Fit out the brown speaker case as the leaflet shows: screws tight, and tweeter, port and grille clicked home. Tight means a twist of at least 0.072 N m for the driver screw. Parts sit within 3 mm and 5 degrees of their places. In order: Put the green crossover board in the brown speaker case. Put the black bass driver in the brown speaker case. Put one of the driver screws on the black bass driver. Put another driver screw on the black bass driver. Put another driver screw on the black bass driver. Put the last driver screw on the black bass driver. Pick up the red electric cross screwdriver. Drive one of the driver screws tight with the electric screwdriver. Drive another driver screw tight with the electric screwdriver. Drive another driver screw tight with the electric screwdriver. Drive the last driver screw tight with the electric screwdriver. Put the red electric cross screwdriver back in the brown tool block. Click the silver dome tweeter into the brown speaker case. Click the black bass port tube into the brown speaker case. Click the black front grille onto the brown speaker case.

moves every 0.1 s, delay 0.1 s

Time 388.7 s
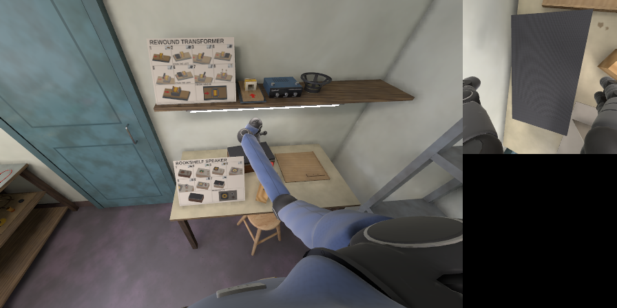C545 R537700464507594534521532407152t500384659i515615662m485615662e554671329 E480544

R513476503518500502500e438520461
R515477503518499504500e431515462
R515477503517499505500e429506469
R515477503517499506500e428496478
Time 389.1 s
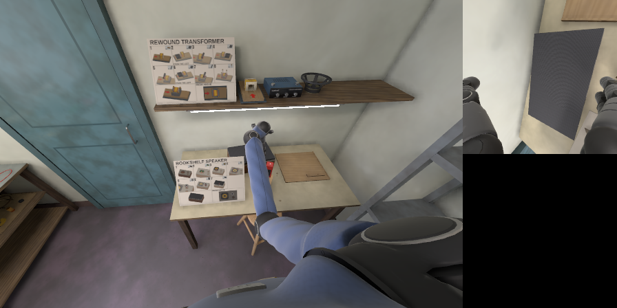C545 R543689466501583556521555419152t500383659i515615662m485616661e532679314 E480544

R515476504513499505500e452493491
R515476504507500502500e481493504
R514483504e495494509
R509493503502501500500e496495507
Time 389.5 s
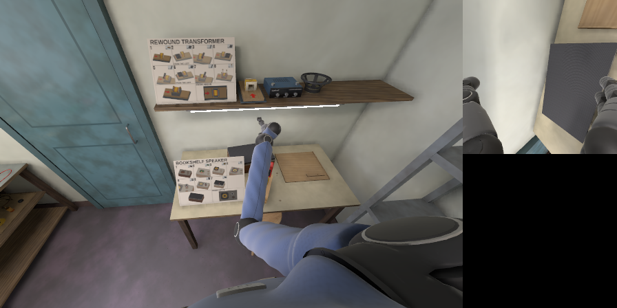C545 R550679469495572569518569430152t500383659i515615662m485616661e513678310 E480544

R504499501e497498503
Re499499502
R499498498500500500500
hold
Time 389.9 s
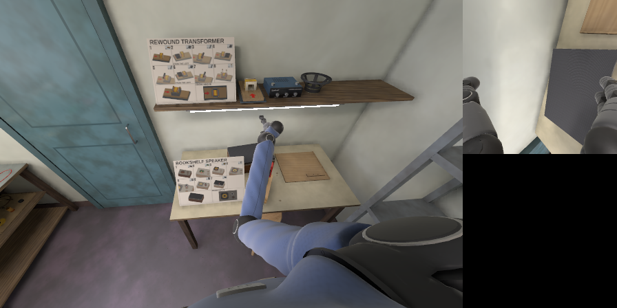C545 R552678470495571570517570430152t500383659i515615662m485616661e512677311 E480544

hold
hold
hold
hold
